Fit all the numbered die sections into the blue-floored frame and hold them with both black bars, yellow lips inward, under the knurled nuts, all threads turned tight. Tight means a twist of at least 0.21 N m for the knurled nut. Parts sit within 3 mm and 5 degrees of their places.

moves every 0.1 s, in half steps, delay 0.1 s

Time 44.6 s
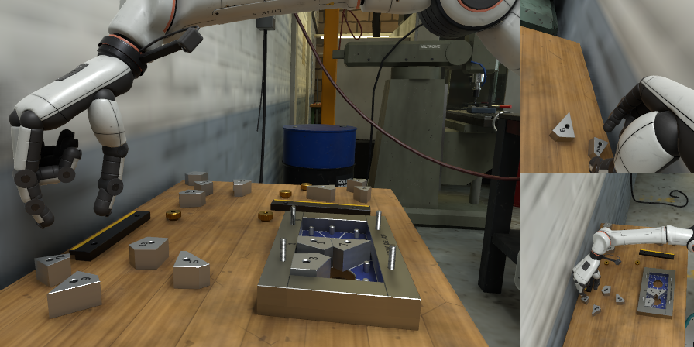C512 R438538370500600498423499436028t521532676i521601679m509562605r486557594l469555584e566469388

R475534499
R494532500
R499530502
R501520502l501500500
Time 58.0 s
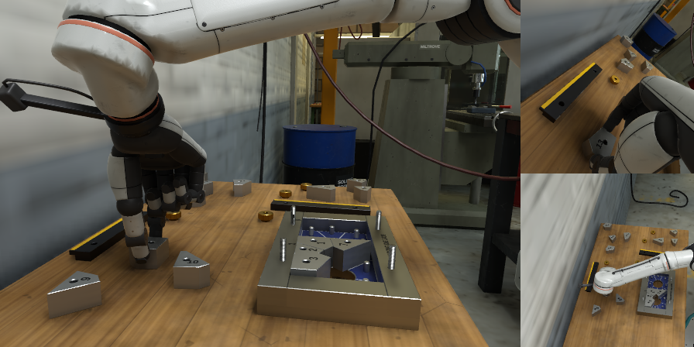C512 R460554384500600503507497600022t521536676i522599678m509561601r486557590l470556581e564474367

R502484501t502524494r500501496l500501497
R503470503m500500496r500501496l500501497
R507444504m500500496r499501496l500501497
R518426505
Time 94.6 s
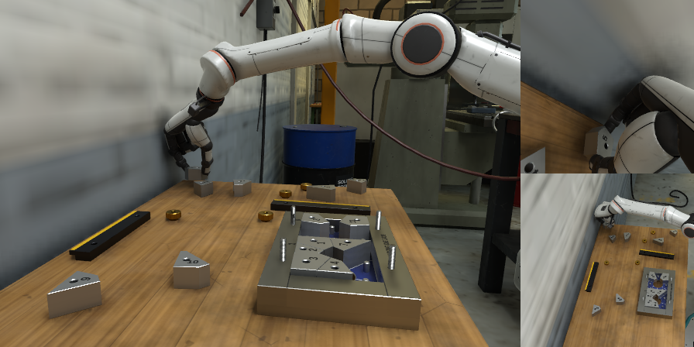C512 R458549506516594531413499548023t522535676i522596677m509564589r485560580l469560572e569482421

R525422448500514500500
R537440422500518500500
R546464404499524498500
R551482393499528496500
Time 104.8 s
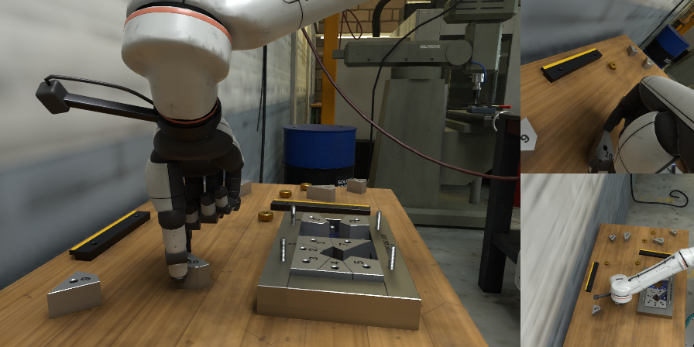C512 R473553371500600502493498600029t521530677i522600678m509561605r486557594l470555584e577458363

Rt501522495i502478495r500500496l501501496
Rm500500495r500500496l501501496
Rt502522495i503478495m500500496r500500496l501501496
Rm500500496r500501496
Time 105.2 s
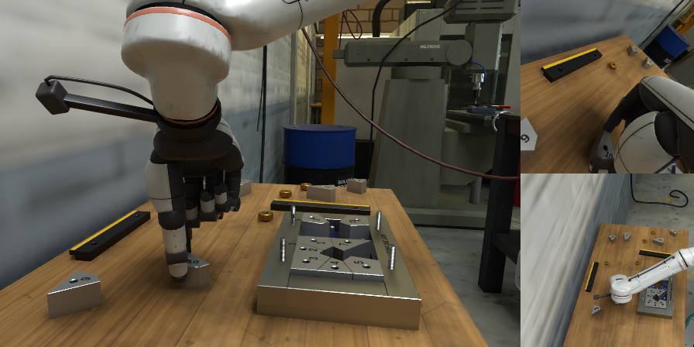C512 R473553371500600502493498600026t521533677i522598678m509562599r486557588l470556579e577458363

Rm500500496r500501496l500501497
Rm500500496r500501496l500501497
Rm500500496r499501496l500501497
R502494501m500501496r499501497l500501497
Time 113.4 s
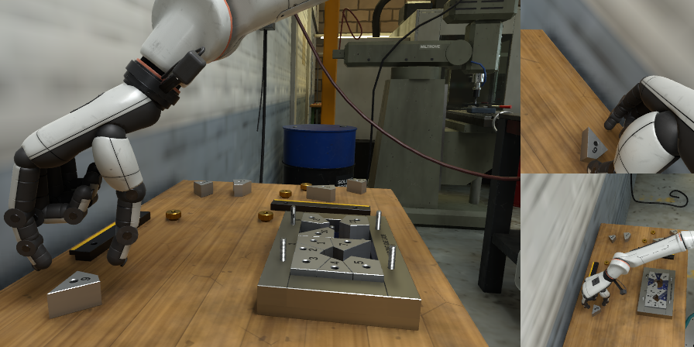C512 R447546356497600499402497480036t521527677i521606678m509562606r486557594l470556585e581453376

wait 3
R503506503500502500500t500501500i500498500
R503516503t500506499i501493499m500500499r500500499l500500499
R502524501500502500500t500502500i500497500m500499500r500500499l500499500
R501524502t500504500i500496500m500500499
R501522502t501510499i501489498m500500497r500501497l501500498
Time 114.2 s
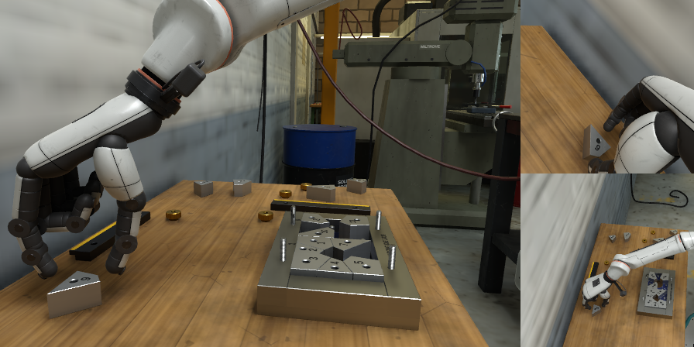C512 R448550356497600499402497482030t521531676i522602678m509562605r486557593l470556584e580454376

R503518503t500501500i500498500m500501500r500500501l501500500
Ri500502500m500500502r500500501
Ri499506501
hold
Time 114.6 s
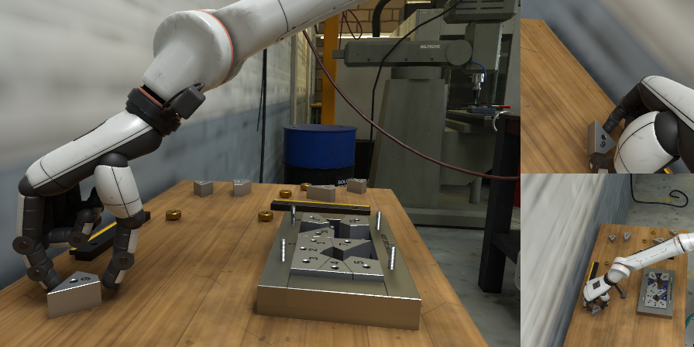C512 R448554356497600500402497482026t522533676i522599678m509562604r486557593l470555584e579455376

Ri499501500
Rt500503500i500497500
Rt500505500i500495500
Ri500495500
Rt500504500i500495500
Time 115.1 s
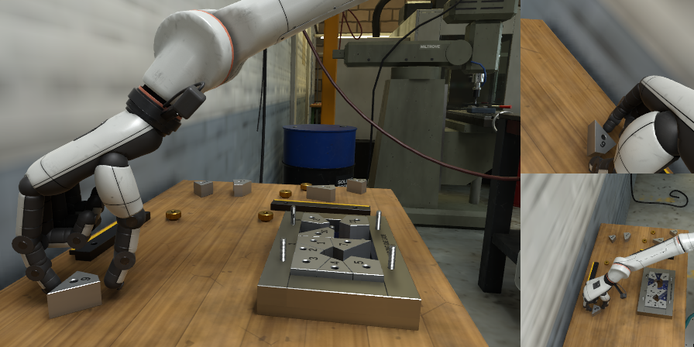C512 R448554356497600500402497482025t521534676i522599678m509562606r486557594l470555584e579455376

Rt500503500i500495500
Rt500503500i500495500
Rt500503500i500500499
Rt500499500i500498499
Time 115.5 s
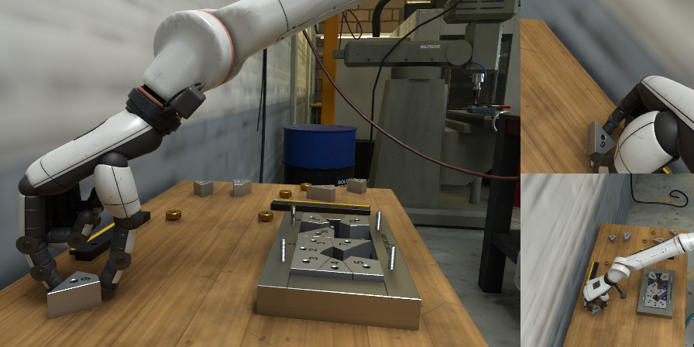C512 R448554356497600500402497482019t522538676i522595678m509562606r486557594l470555584e579455376

Rt501506499i501490498m500500498r500500498l500501499
Rt501514496i502482496m500499495r500500496l500500497
Rt502521494i503478494r500500496l501500496
R502498501m500500495r500500496l501501496
Rm500500495r500500496l501501496
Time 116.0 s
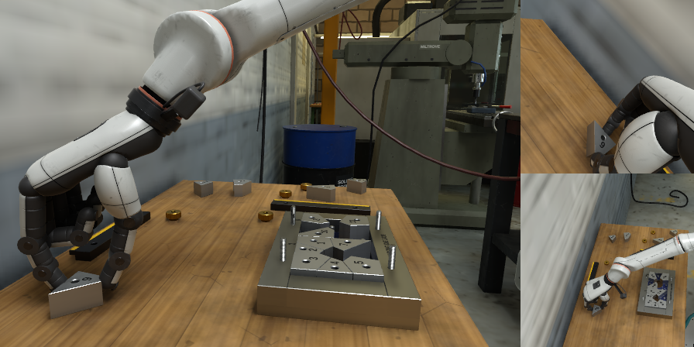C512 R448554356497600500402497482016t522539676i522592678m509561601r486557590l470555581e579455376

Rr500501496l501501496
Rm500500496r500501496l500501497
Rm500500496r500501496l500501497
hold
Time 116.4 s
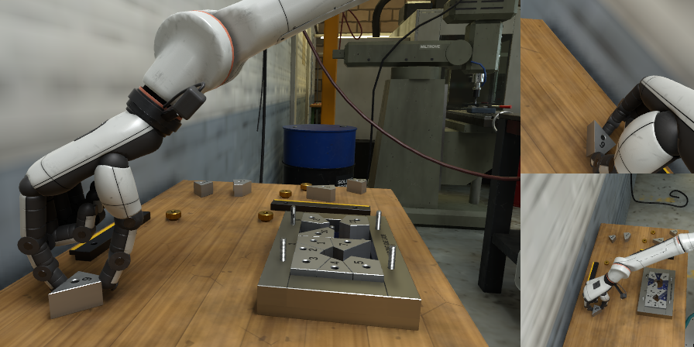C512 R448554356497600500402497482016t522539676i522592678m509561596r486558585l470557576e579454376

R502494499m500500496r499501496l500501497
R502484499
R502470501m500501497r499502498l500501498
R507446504
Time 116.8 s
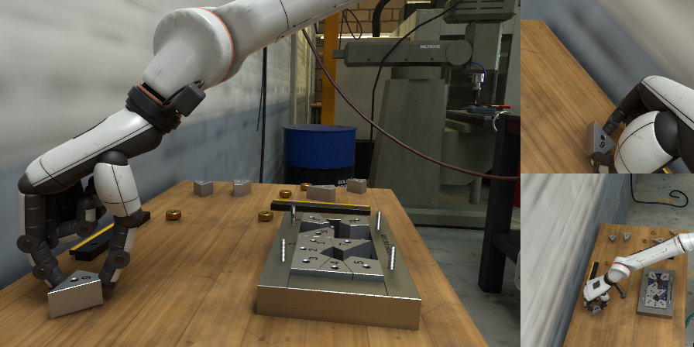C512 R448553356497600500402497482016t522540676i522592678m509561591r486558581l469558573e579454376

R515426510m500502498r500502499l500501499
R537422523500502500500
R563434534
R591456545
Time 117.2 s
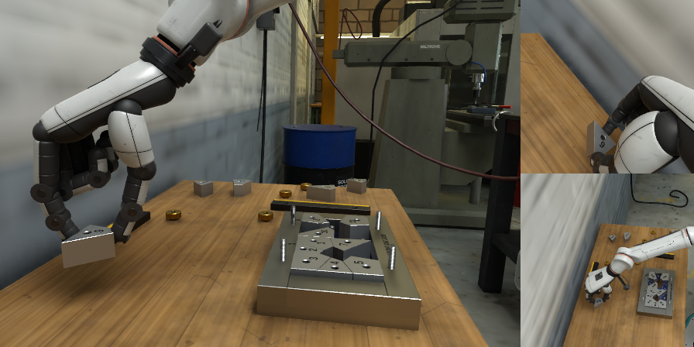C512 R453539359497600500402497483017t522540676i522592678m509564589r486560580l469559572e586449377

R608478555499502498500
R614492562
R616498561499502496500
R616500561
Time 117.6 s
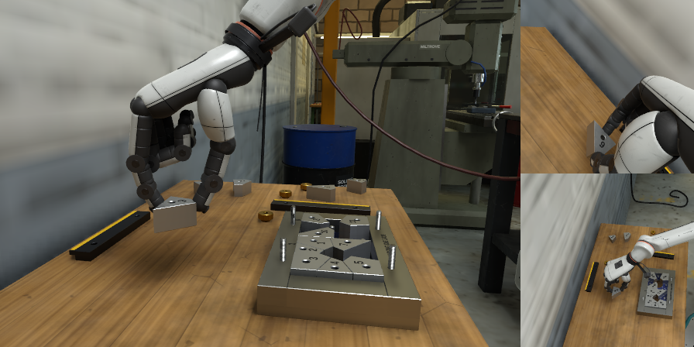C512 R476534371496600499401496484017t522540676i522592678m509564589r486560580l469559572e607438381

R617500563501502496500
R616500561
R614500560500502494500
R604500554
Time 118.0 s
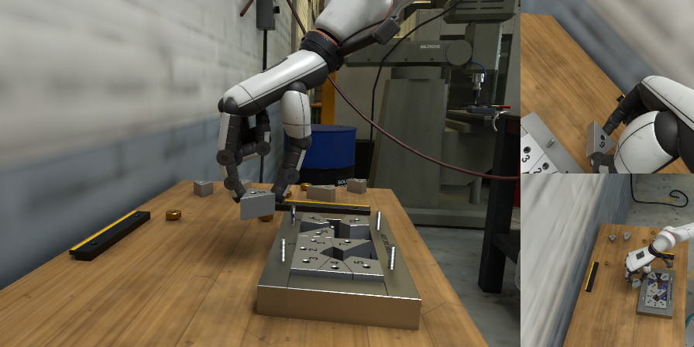C512 R501534384496600499401496486017t522540676i522592678m509564589r486560580l469559572e629433382

R587502547
R561510533501500496500
R534518518
R515522508
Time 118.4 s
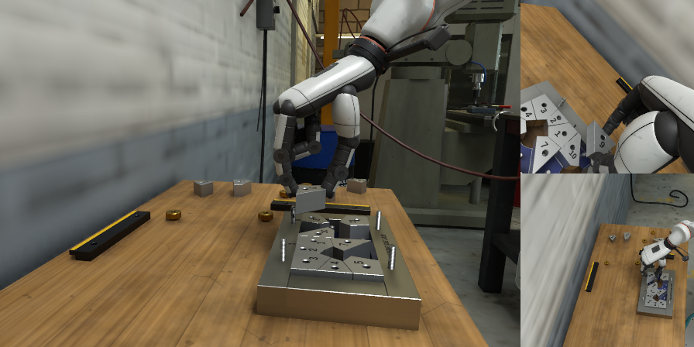C512 R518535393497600498401496487017t522540676i522592678m509564589r486560580l469559572e645432379

R503518503
R501510502501500498500
hold
hold
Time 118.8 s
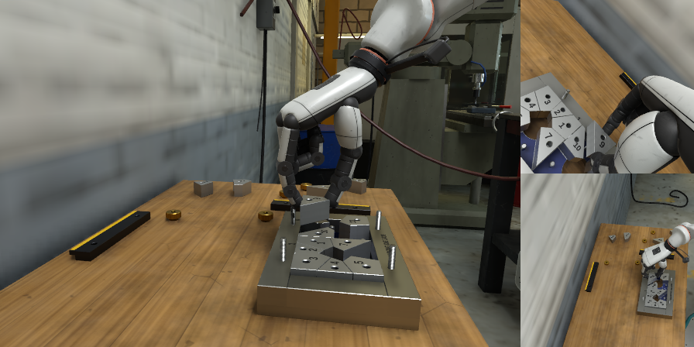C512 R518539393498600499401498486017t522540676i522592678m509564589r486560580l469559572e644432379

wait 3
R502498499
R499498498
R500498500
hold
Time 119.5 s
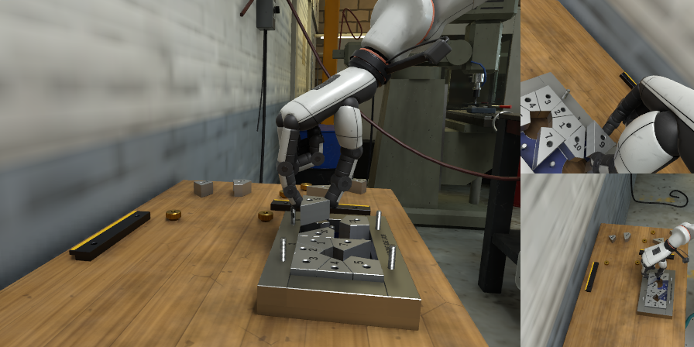C512 R518539393499600499401498486017t522540676i522592678m509564589r486560580l469559572e644432379

hold
hold
R500500500498502501500
R498504501
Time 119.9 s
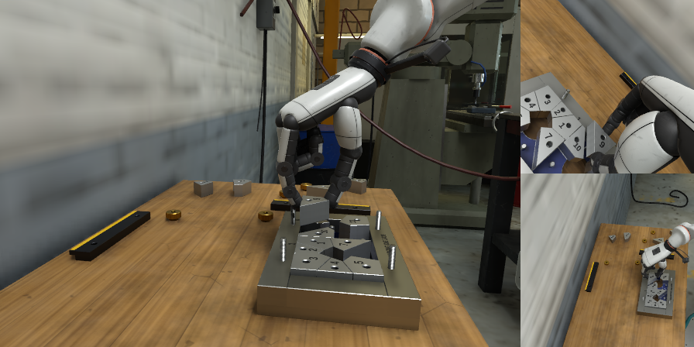C512 R518539393498600499401498487017t522540676i522592678m509564589r486560580l469559572e643432379

R497506503499500502500
R497508503499500502500
R499508502
R501508502
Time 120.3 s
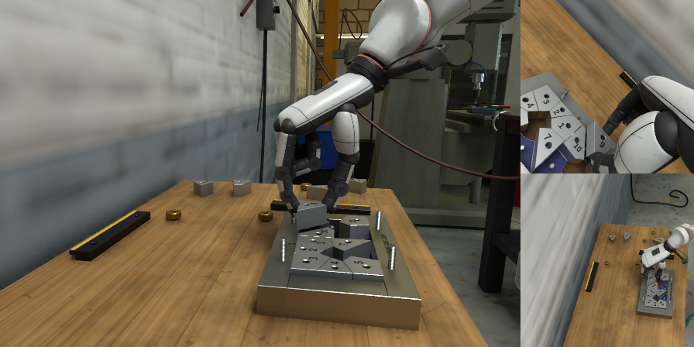C512 R517541393498600498401497487017t522540676i522592678m509564589r486560580l469559572e642432380

R504506501
R508504500
R508504500
R504506501
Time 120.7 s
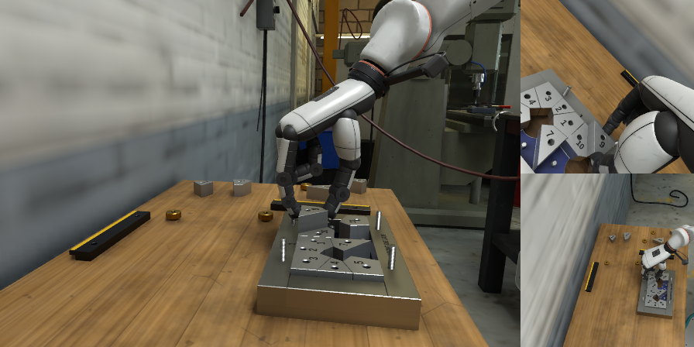C512 R518543394497600498401497487017t522540676i522592678m509564589r486560580l469559572e642432380

R502508501
R502508501
R500506500
R500508500
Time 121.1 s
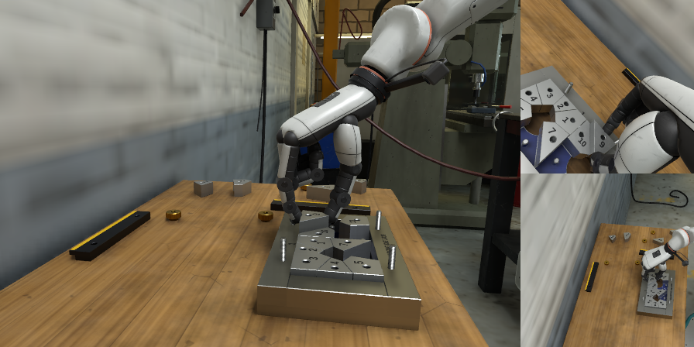C512 R518545394497600498401497487017t522540676i522592678m509564589r486560580l469559572e641432380

R500508500
hold
hold
hold
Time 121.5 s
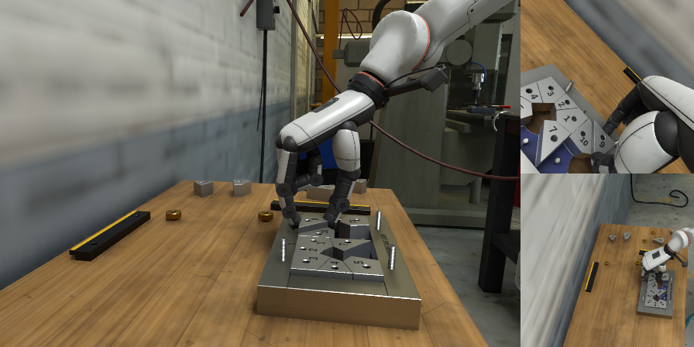C512 R518547394498600498401497487017t522540676i522592678m509564589r486560580l469559572e640432380

Rt501513497i502485496
Rt500504499i500496499
R502494501t500499500i500501500
R502492501t500499500i500501500
R502484501t500498500i500502500
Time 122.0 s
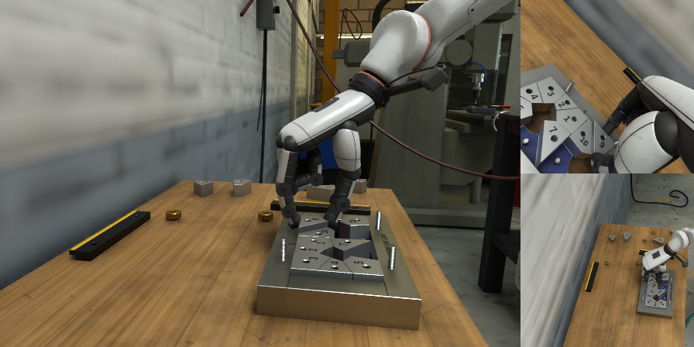C512 R518547394497600498401497487019t522539676i522593678m509564589r486560580l469559572e640432380

R502476501t500494500i500507500m500499505r500498503l500499502
R502464508500504500500t500492500i500509500m500498510r500497509l501497508
R505458519500510500500m500497511r500499507l501498505
R513468548500522500500i500504500m499500509r500499504l502497505
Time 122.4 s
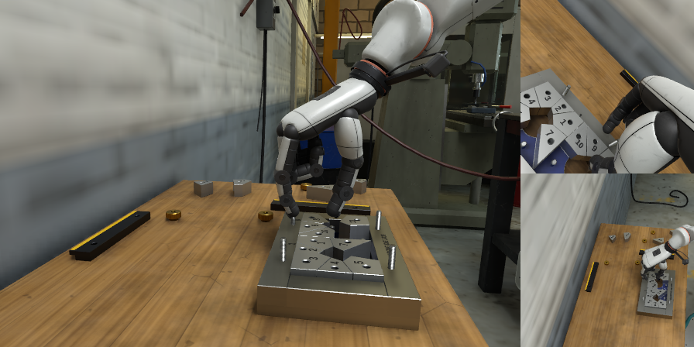C512 R518542394497600498401497489026t522533676i522599678m509562594r486558583l469558575e643432380

R521484577500536500500m499501506r500500503l501498504
R528494602499548498500t500499501m500501504l501498504
R531498622501558498500m500500503r500500503
R534500630502562499500r500500503l500500502
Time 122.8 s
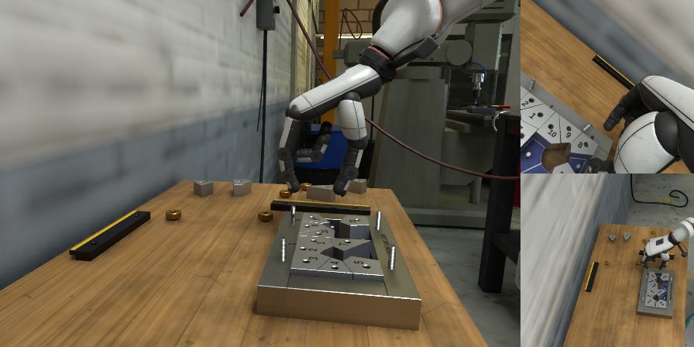C512 R523537409497600498401497514032t522530676i522604678m509562604r486558590l470555582e648433377

R533502628504560499500r500500503
R532500626505558496500r500500503l500501502
R532500624505558496500
R532500626506560498500
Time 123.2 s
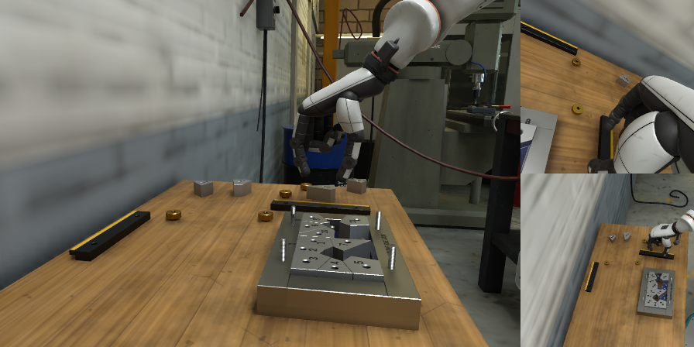C512 R530537437496600498417498556032t521530677i522604678m509561605r486558593l470555584e646433377

R532500624505558496500
R527502607505548496500
R521508583505538496500
R513524548506524498500
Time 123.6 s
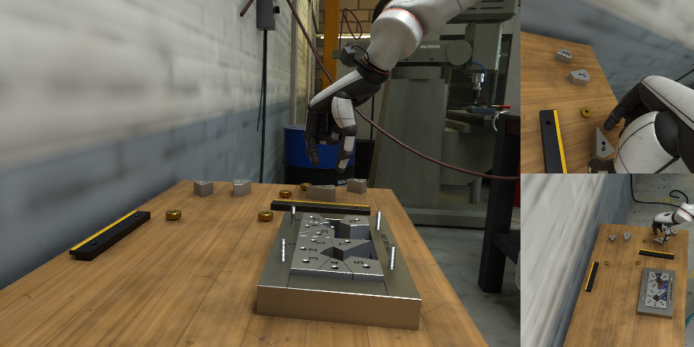C512 R536537463497600500447499585032t521530677i522604678m509561605r486558594l470555585e637432381

R506538523506512498500
R502536506
R502526499
R501512498502500499500
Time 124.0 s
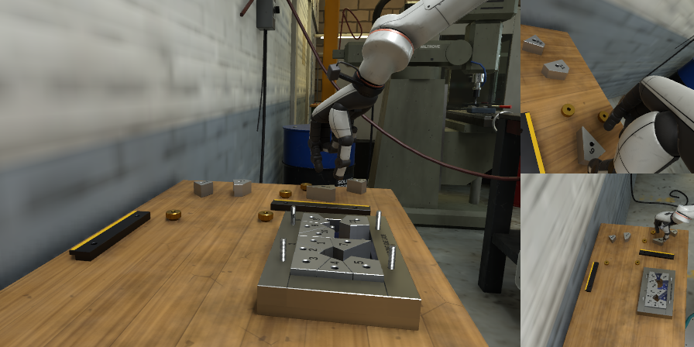C512 R538544470498600502457498590032t522530677i522604678m509562605r486558594l470555585e632432385

hold
hold
hold
R502508499500502500500t500501500i500499500
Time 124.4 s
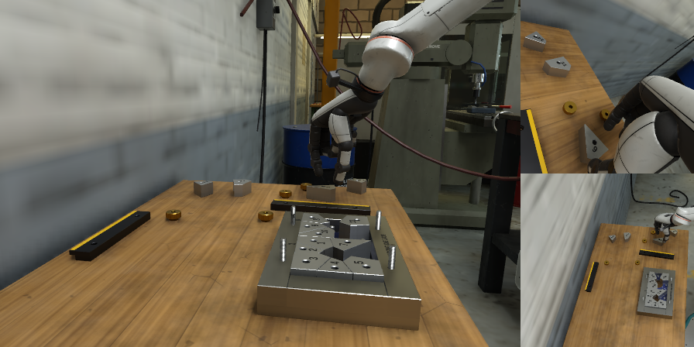C512 R538546470498600502457497590032t522530677i522604678m509562605r486558594l470555585e632432386

R500518500499502498500
R500524500
R500526500
R502524499
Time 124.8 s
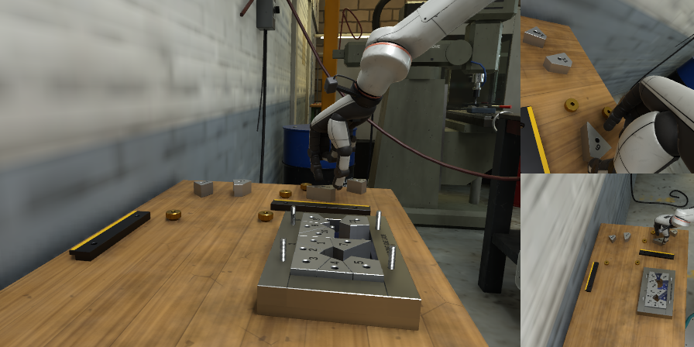C512 R538549470499600502458498591031t522530677i522603678m509562605r486558594l470555585e630433387

R502518499
R502510499
hold
hold
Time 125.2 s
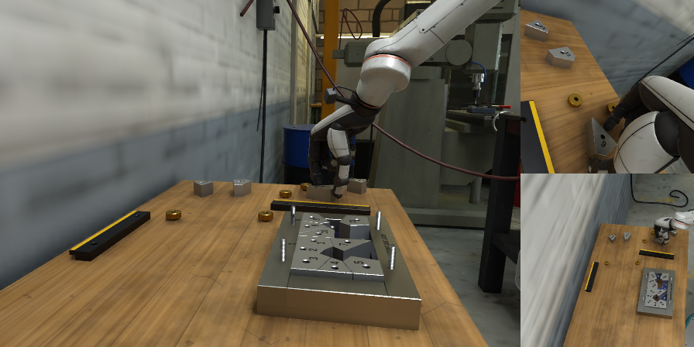C512 R538553470499600502458498591031t522531677i522603678m509562605r486558594l470555585e628433388

hold
Rt500506500i500496500
hold
Ri499496500
Rt499505500i499496500
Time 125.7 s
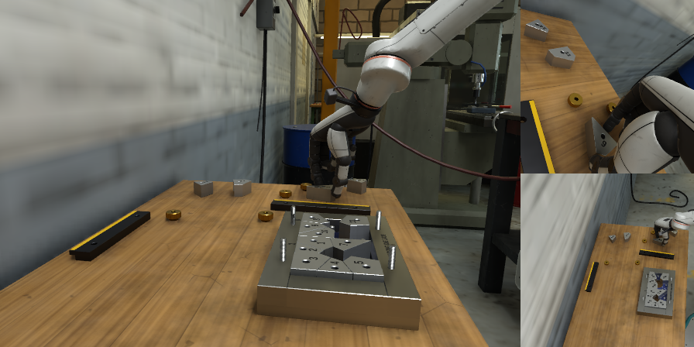C512 R538553470499600502458498591024t522536677i522600678m509561605r486558594l470555585e628433388

Rt499505500i499496500
Rt500500499i500495500
Rt500499499i500495500
Rt501506499i501496499r500500499
Rt501513498i501490498m500500496r500500496l501501497
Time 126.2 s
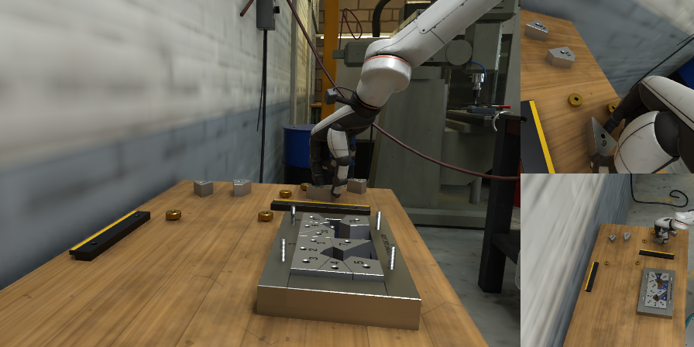C512 R538553470499600502458498591021t521537676i521596679m509561605r486558594l470555585e628433388

Rt501514497i501489497l501501496
R500498500m500500495r500500496
Rt501513497i502488497m500500495r500500496l501501496
Rr500500496
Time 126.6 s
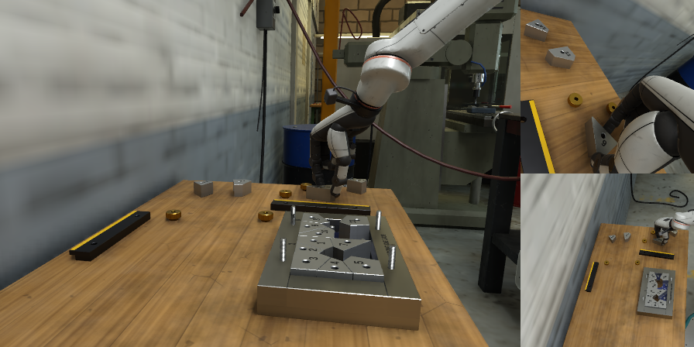C512 R538553470499600502458498591018t521539676i521596678m509562600r486558589l470556581e628433388

Rt501514497i502487497m500500496r500501496l501501497
Rm500500496r500501496l500501497
Rt501515497i501486497m500500496r499501496l500500497
R500496500m500500496r499501496l500501497
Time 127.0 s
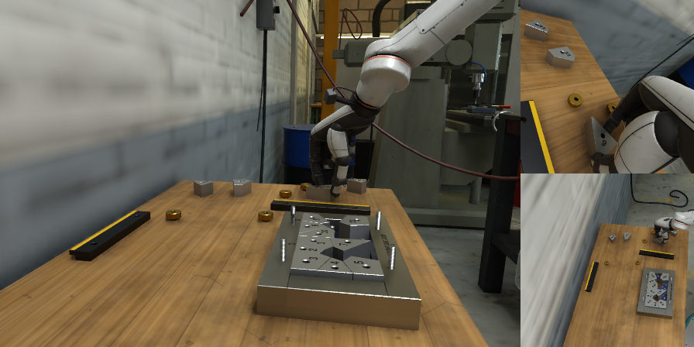C512 R538553470499600502458498591018t521539676i522596678m509562595r486558584l470558576e628433388

R500492500t502516496i502485496m500501496r499501496l500501497
R502490499
R502484499t502518495i503482495m500502498r500502498l500501498
R502476499t502521494i503480494
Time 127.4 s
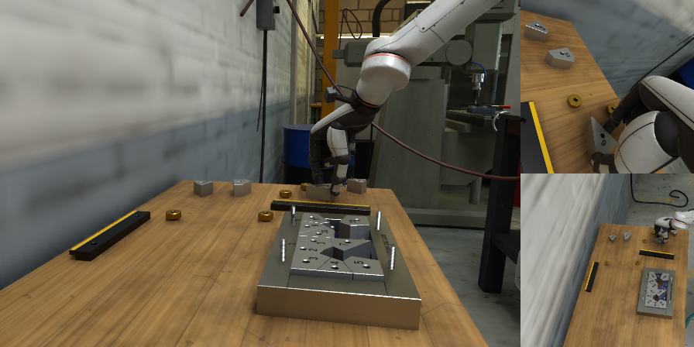C512 R538552470499600502458498591018t521540677i522596678m509563590r486559580l469559573e628433388

R501460498500502500500t502523493i503477493m500501499r500502499
R500438492500504500500t502525493i503476493
R499428475500514500500
R498436449500528500500
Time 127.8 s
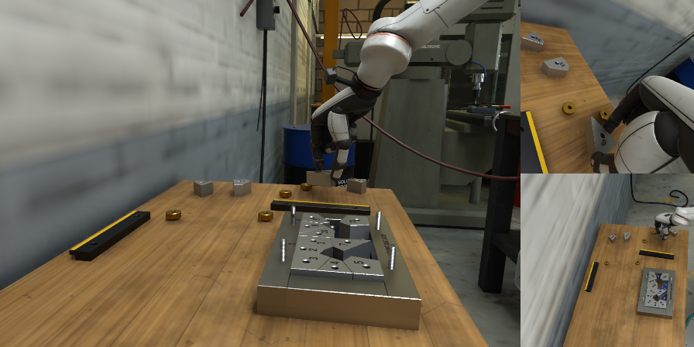C512 R538542469499600503461497592018t521540677i521595678m509564589r486561579l469560572e632432385

R494454419500542500500
R492474394499554498500
R490490380498562499500
R489498377498566499500
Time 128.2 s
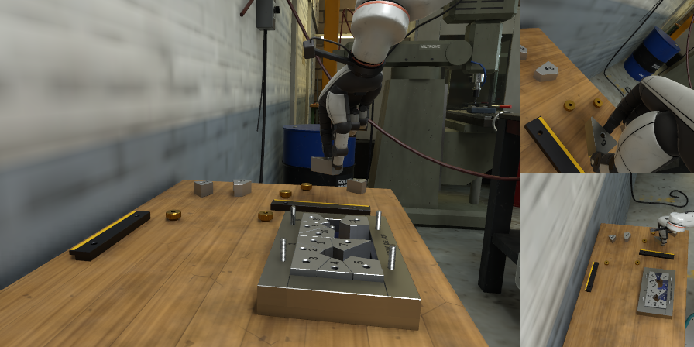C512 R537534450499600504495496600018t521540677i521595678m509564589r486561579l469560572e636432382

R491500376497566497500
R491500376495566497500
R491500376493566498500
R490500374493566498500
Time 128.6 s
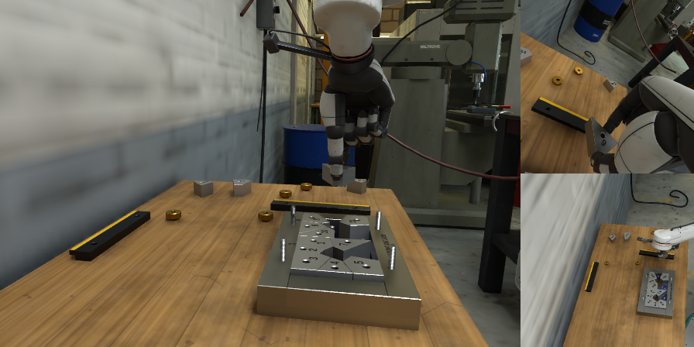C512 R534534423500600504545496589018t521540677i521595678m509564589r486561579l469560572e624433382

R490500374495566497500
R492500374495566497500
R493500375493566498500
R493500377493566498500
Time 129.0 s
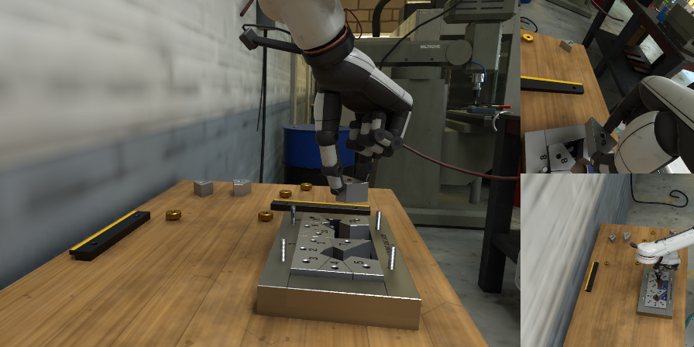C512 R532534395502600503582497557018t521540677i521595678m509564589r486561579l469560572e608437379

R494500386496562499500
R496500402496554499500
R498506426496540499500
R499516459496524499500
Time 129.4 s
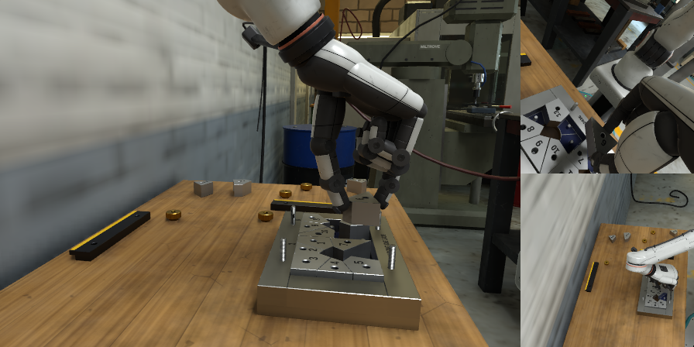C512 R531534371503600502599496517018t521540677i521595678m509564589r486561579l469560572e597442375

R502522483496510501500
R503520497496504501500
R504510501
hold
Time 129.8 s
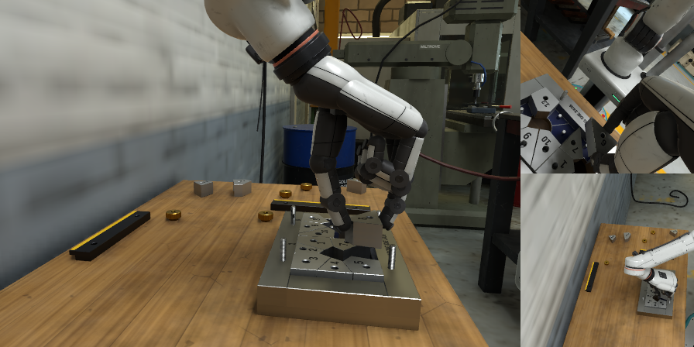C512 R530539367504600500600496509018t521540677i521595678m509564589r486561579l469560572e594444374

hold
hold
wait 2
R503496503
hold
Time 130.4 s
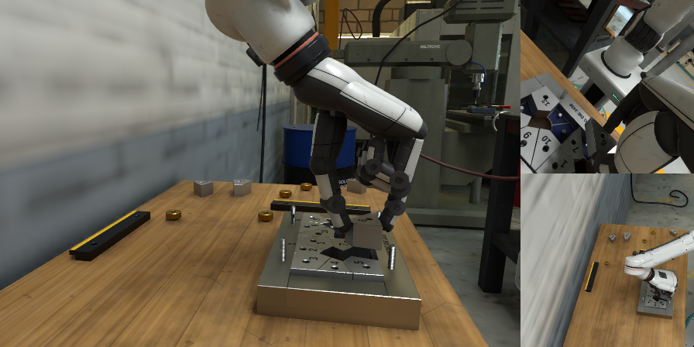C512 R530539367503600500600497509018t521540677i521595678m509564589r486561579l469560572e594444374

hold
hold
R504498501501500502500
R506504500503500503500
R506506500505500503500
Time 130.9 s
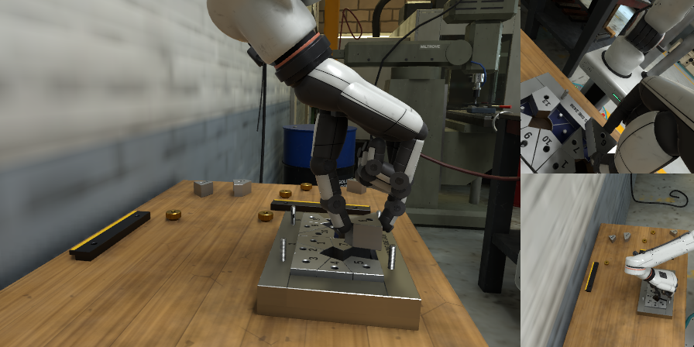C512 R531540367503600500600497509018t521540677i521595678m509564589r486561579l469560572e594444374

R506506500507500502500
R504506501
R502508501
R501506502
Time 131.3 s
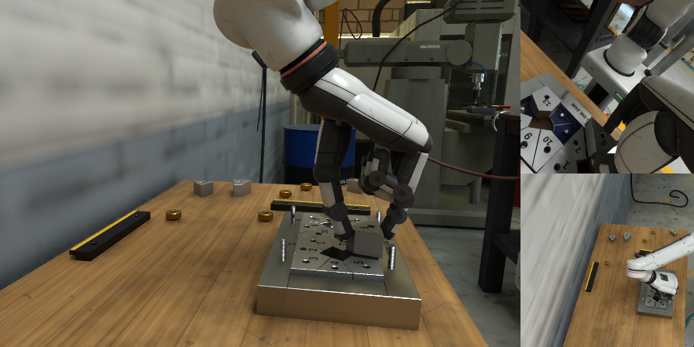C512 R531542367501600504600498509018t521540677i521595678m509564589r486561579l469560572e595444373

R498504501
R496504501
R498506501
R502506501
